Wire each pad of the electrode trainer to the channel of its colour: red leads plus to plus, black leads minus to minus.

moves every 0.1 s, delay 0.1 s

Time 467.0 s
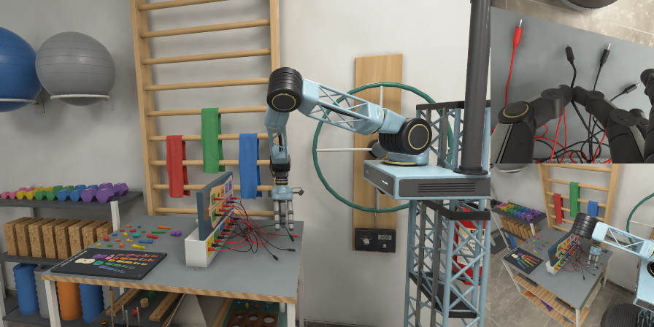C509 R541629591500599486495486401000t500489676i530595676m500507679r470594676e536486513

R476524503498500501500e490525509
R477526502499500501500
R481525501
R488516501
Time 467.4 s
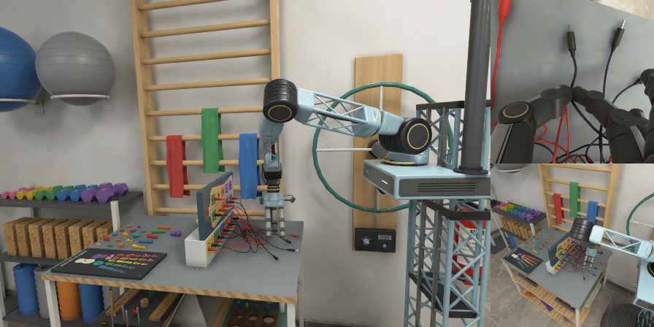C509 R531639592500599483495483402000t500489676i530595676m500507679r470594676e532495516

hold
hold
hold
hold
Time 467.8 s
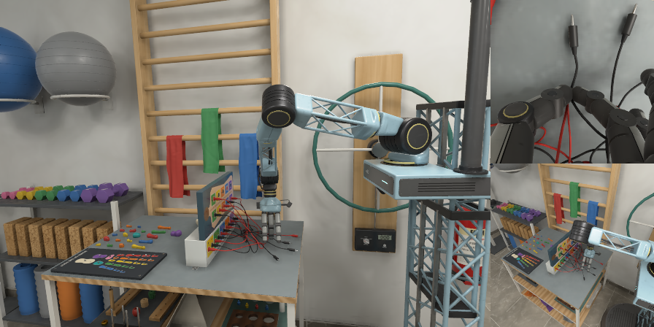C509 R528643592499599483495483402000t500489676i530595676m500507679r470594676e531498517

Rt500514493i500503499m500480489r500503499
Rt500504496i500514492m500492494r500514493
Rt500494499i500523486m500506499r500521487
Rt500490500i500519488m500511500r500524484
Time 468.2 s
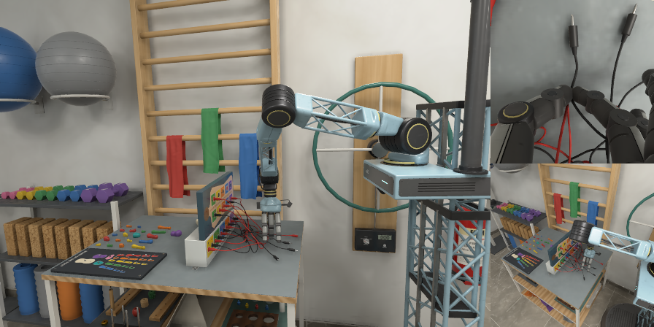C509 R528643592499599483495483402000t500489676i530602673m500508678r470602673e531498517

Rt500489500i500516489m500511500r500518487
Ri500511491m500508500r500512491
Rt500497500m500503500
hold
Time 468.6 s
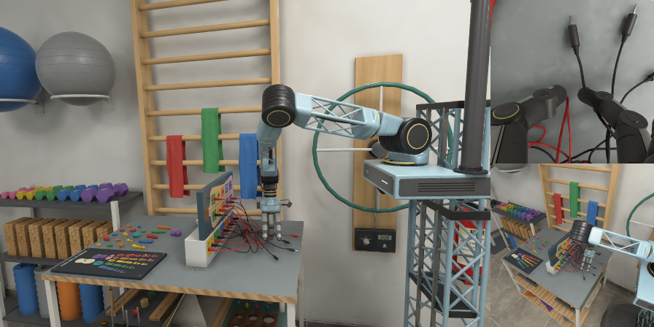C509 R528643592499599483495483402017t500479676i530622659m500519678r470623658e531498517

R500495500
R500486500t500501500
R502473500
R505463499
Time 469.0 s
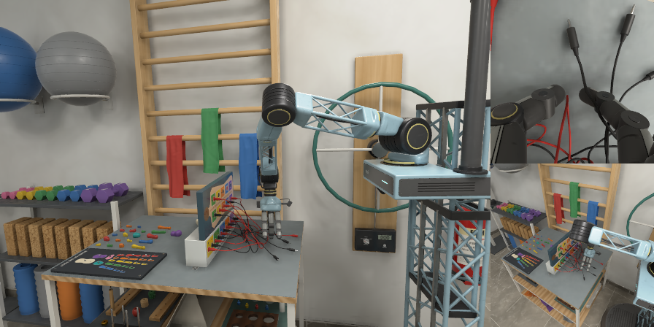C509 R528640592499599483495483402017t500479676i530625657m500519678r470624657e533494516

R510459498
R513461497e513471490
R511470498e510480492
R506485499
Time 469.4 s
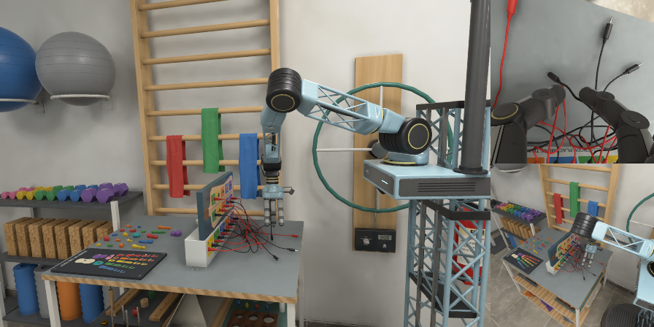C509 R532626591499599483495483402017t500479676i530625657m500519678r470625657e536484514

hold
hold
hold
hold
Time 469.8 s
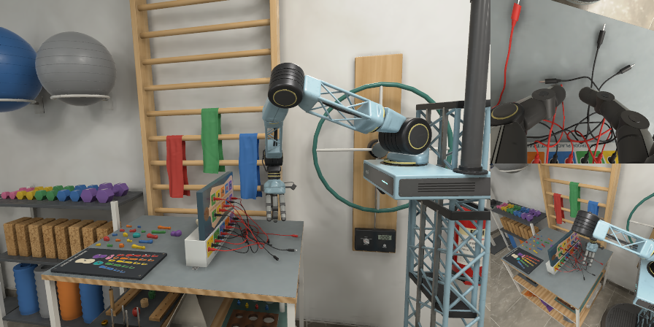C509 R533622591499599483495483402017t500479676i530625657m500519678r470625657e538481512

Rt500498501m500501501
R500500500t500484506m500516505
Rt500459508m500541507
Rt500440503m500560502
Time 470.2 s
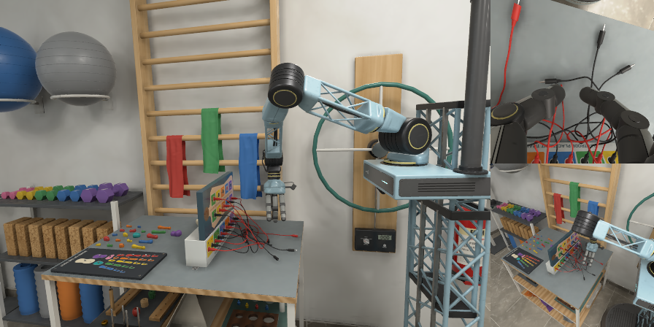C509 R533622591499599483495483402031t500473679i530625657m500526681r470625657e538481512

Rt500442496m500557495
Rt500462493
Rt500477493
hold
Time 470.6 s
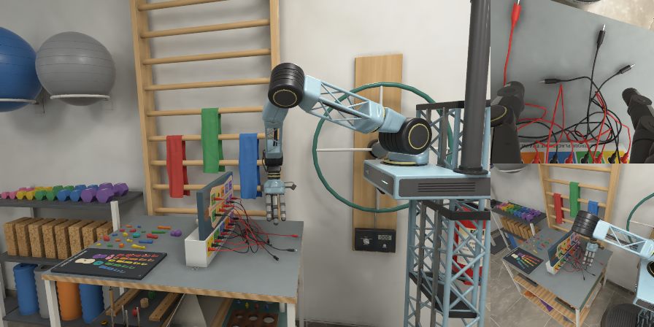C509 R533622591499599483495483402150t500414679i530625657m500587679r470625657e538481512

hold
R499497501500495501500t500502499m500498500
R498494502500490503500t500507500m500494500
R497490504500481506500t500510499m500491500
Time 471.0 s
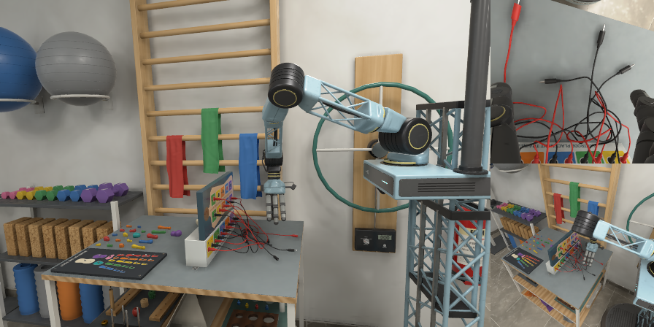C509 R533621591499599483499483401152t500409677i530625657m500589678r470625657e538480513

R496486506500474508500t500510499m500489500
R495484507499468510500t500509499m500489500
R494483507498467510500t500508500m500489500e505484518
R494484508497466510500t500507500m500489500
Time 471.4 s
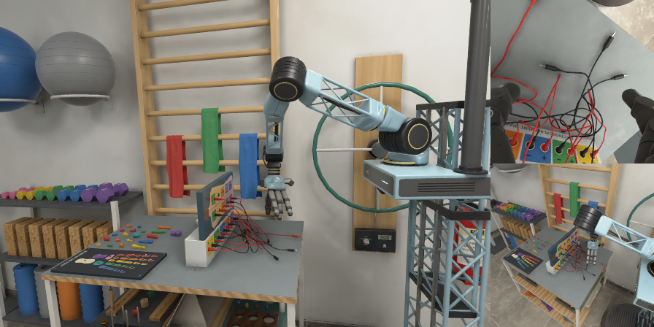C509 R531616593494598481538484409131t500421676i530625657m500575679r470625657e540473519

R493488508496466509500t500506500m500489500
R494502508495468508500t500506500m500489500
R494519507494469507500t500507499m500489499
R495539507493471506500t500508499m500489499
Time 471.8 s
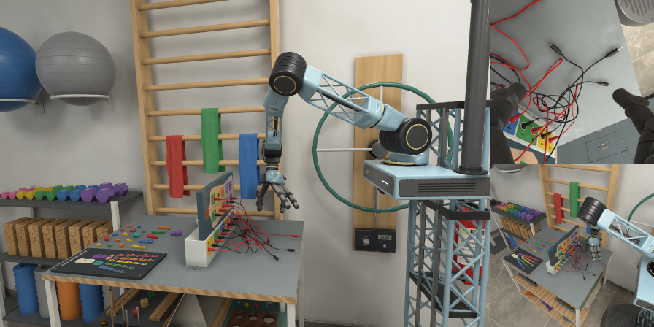C509 R528614596493596472576487436111t500428677i530625657m500562678r470625657e539472530

R495551506493473506500t500508500m500489500e480542538
R496553506493476505500t500509500m500489500e481546533
R496546504494479504500t500509500m500488495
R498533503496485502500t500509500m500488489
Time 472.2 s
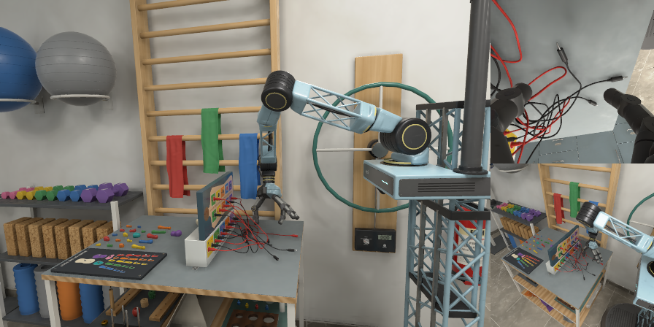C509 R526633598499592461595488470090t500437676i530625657m500550678r470625657e532490544

R499521502498491501500t500509500m500488485
R499509501499496501500t500509500m500490487
Rt500509499m500490492
Rt500510494m500490496
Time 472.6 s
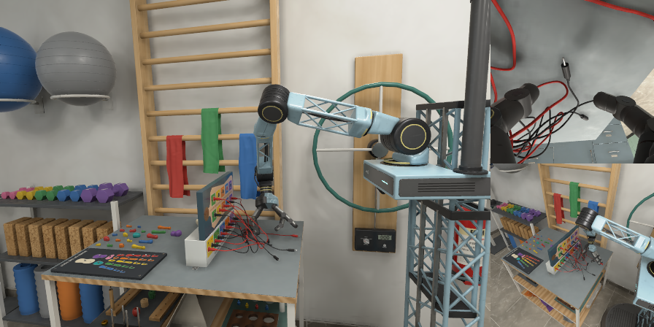C509 R526640599502591458598489482064t500446676i530625657m500534662r470625657e531495547

Rt500511490m500491499
Rt500511485m500490500
Rt500511486m500495500
Rt500510490m500495500
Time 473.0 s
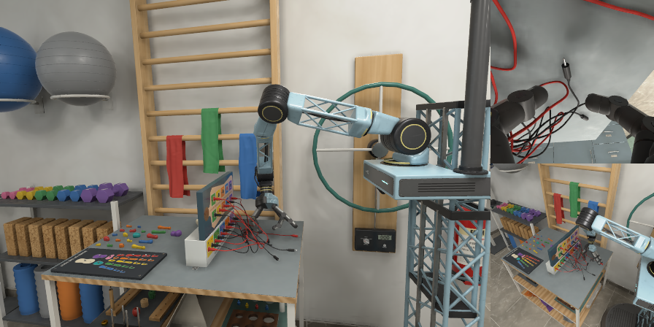C509 R526640599502591458598489482040t500460665i530625657m500523660r470625657e531495547

Rt500508496m500496500
Rt500507499
Rt500506501
Rt500506501
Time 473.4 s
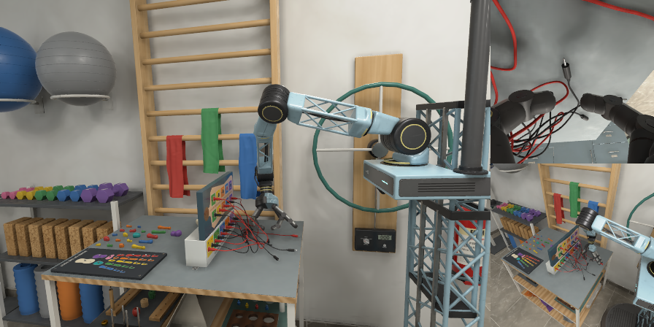C509 R526640599502591458598489482027t500469657i530625657m500519660r470625657e531495547

Rt500506500
Rt500505500
Rt500505500
Rt500500499m500499500
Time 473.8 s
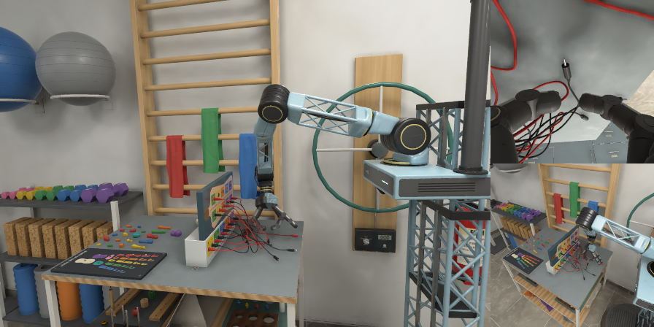C509 R526640599502591458598489482019t500476658i530625657m500518660r470625657e531495547

Rt500502498i500497503m500495497r500498502
Rt500501500i500500501m500500499r500500499
Rt500502500m500498499r500499500
Rt500504499i500496503m500496499r500496503
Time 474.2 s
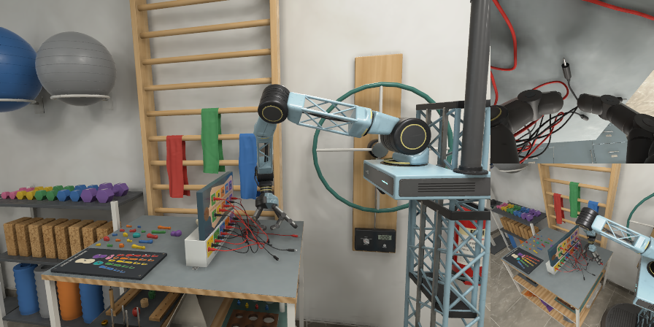C509 R526640599502591458598489482015t500478657i530624657m500516659r470623658e531495547

Rt500502500i500500499m500502501r500502499
Rr500502499
R500501500i500503497
R500505500496502501500i500503497m500502501
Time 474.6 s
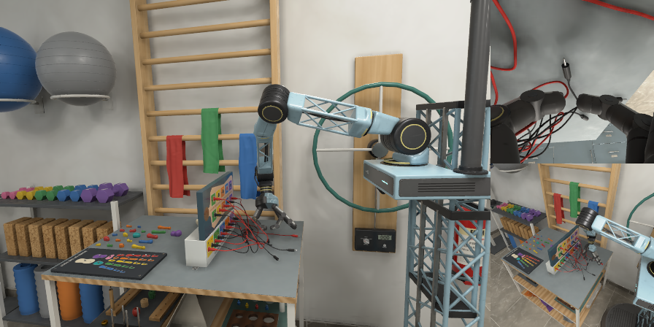C509 R526640599502591458598489482013t500480657i530619662m500516659r470625657e531495547

R499510501493504502500
R500517502490505502500i500503497
R499522501491504502500
R499524500494502501500
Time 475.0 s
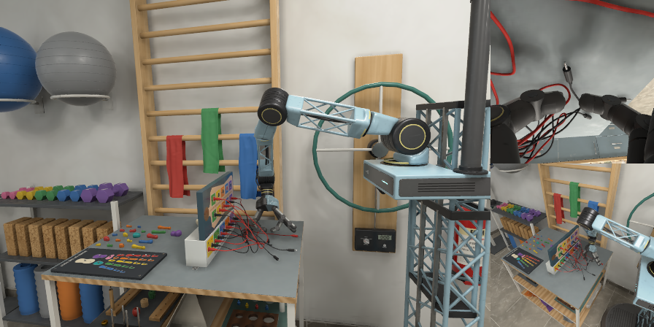C509 R526645599498586449597489478015t500480658i530616664m500518660r470625657e531501558

R499521499498501501500
R500516499i500506495
R500512498
hold
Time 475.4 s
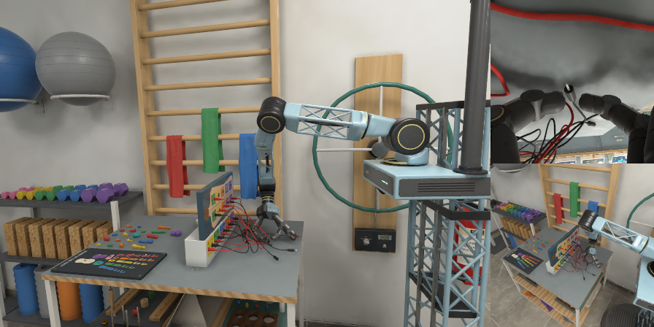C509 R525652599497584447597489477015t500480658i530616665m500518660r470625657e530505561

R500503500i500505496
R501502500i500505496
Rt500499501i500505495
Ri500506494
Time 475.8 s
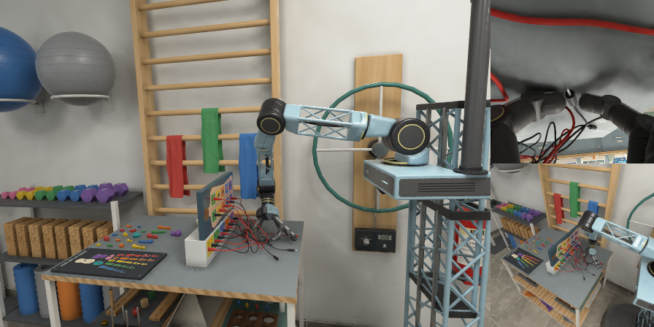C509 R525654598497585447597489477014t500480657i530621660m500518660r470625657e530506561

Rt500502501i500503497m500496500
Rt500504501i500501499m500495500
Rm500495500
Rt500503501m500495500
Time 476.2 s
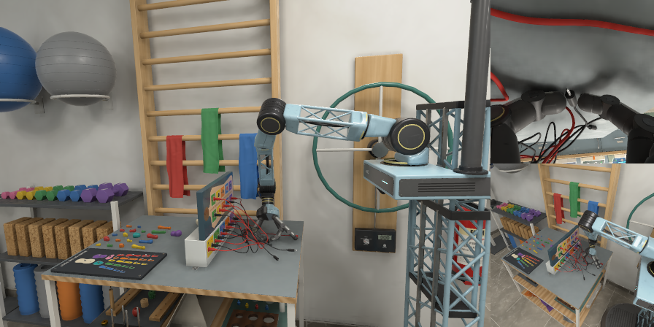C509 R525654599496585447597490477009t500482657i530626656m500515660r470625657e530506561

Rt500503501m500495500
Rt500499500i500499501m500498499
Rt500500499i500495505m500496497r500497503
Ri500493506r500493506
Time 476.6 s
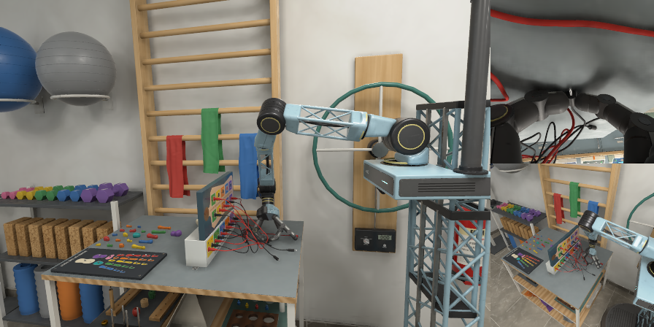C509 R525654599496585447597490477006t500484657i530625657m500513661r470625657e530506561

R501499500t500502500i500493506m500495497r500491508
R501495500i500492506r500492507
R500491500i500492506r500492506
R500488500t500503499i500492506m500496499
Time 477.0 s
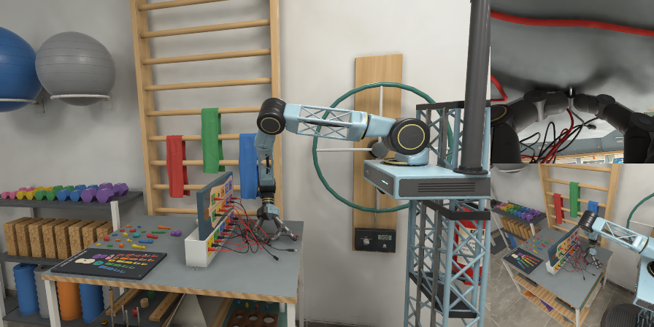C509 R525653598496585447597490477005t500483657i530618663m500511659r470616664e530505561

R500490500t500502499i500492505m500498500r500498501
Ri500493505r500504497
R500499499i500496503r500507495
Rt500502499i500499500
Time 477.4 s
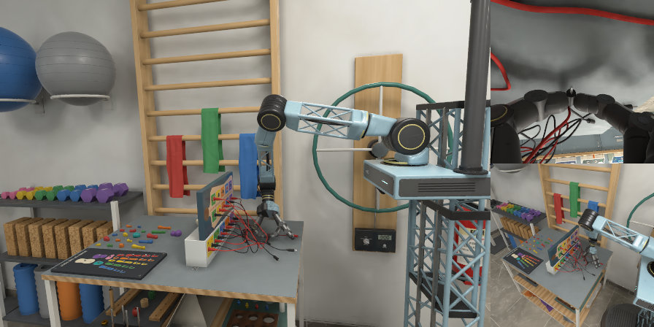C509 R525650598496585447597490477005t500484658i530609669m500512660r470609670e531503560

Ri500501499r500506495
R500498500t500503498m500496498
R500490500t500505498i500498501m500493497r500501499
R502478500500502500500t500505497i500492504m500493496r500499500
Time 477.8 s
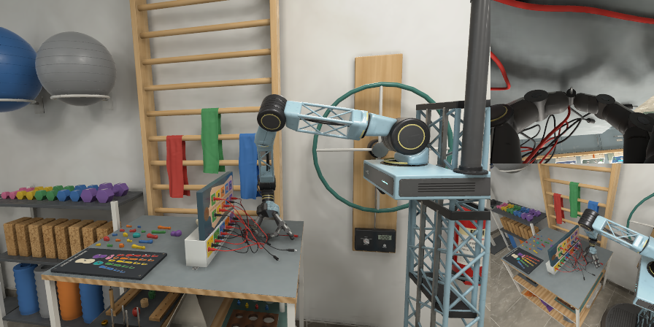C509 R525649598496585447597490477005t500484658i530609669m500512660r470612668e531503560

R505460500500505500500i500492505m500492496r500499500e507467491
R509446499500508500500t500506497i500492504r500499500e511456488
R513437499500512500500i500493504r500502499e516447487
R517439498499515500500i500494503m500490495e519447489
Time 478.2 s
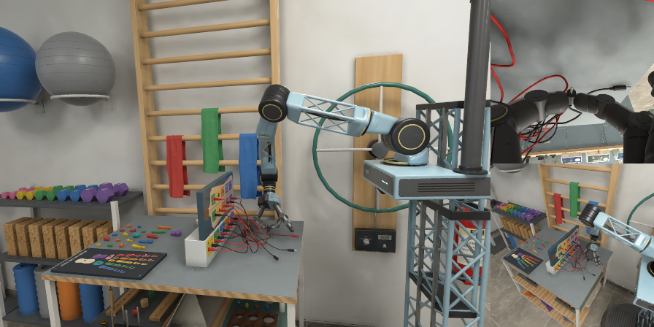C509 R528632598492585448595490469004t500484658i530600674m500512660r470604673e535485555

R519454498499518500500t500508496m500488494r500504497
R521478498499519499500t500509495m500487492
R523512498499521499500t500510494m500485491
R525539498499523500500m500483490
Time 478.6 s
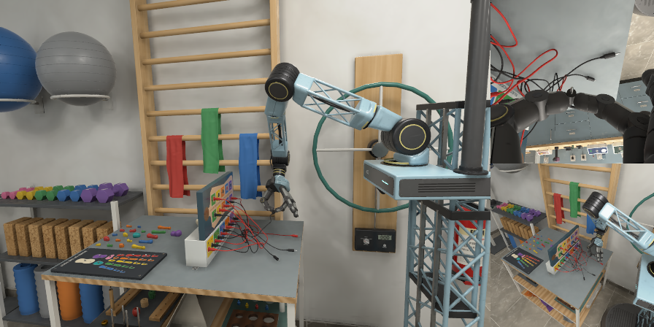C509 R535617597479585451584490446004t500484658i530596676m500512661r470604673e540473555

R526556498499524500500t500511493i500499500m500483489r500505497e488537526
R524559498500523500500e487544525
R520557498501518500500e488545523
R514549499501512500500e491541520
